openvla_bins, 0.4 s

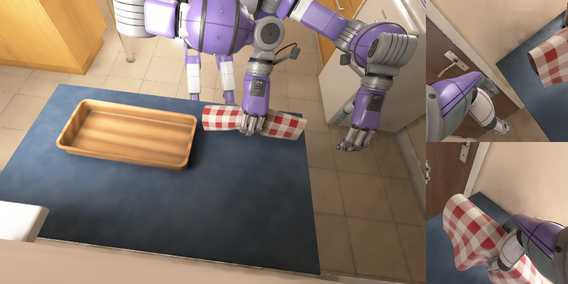R 111 -57 596, -6 48 87, -11 87 -48, 48, tips 16 14 124, 21 77 125, 4 77 125, -13 76 121. L 360 -24 595, -5 49 87, 17 -85 49, 70, tips 15 -4 124, 21 -89 125, 4 -89 126, -13 -90 122. Base. Camera 597, 5 -49 -87

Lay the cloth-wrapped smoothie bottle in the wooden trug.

117 128 122 128 128 128 87 128 128 128 128 128 128 128 128 128 128 128 128 128 128 128 128 128 128 186 128 128 128 128 128 128 128 128 128 128 128 128 128 128 128
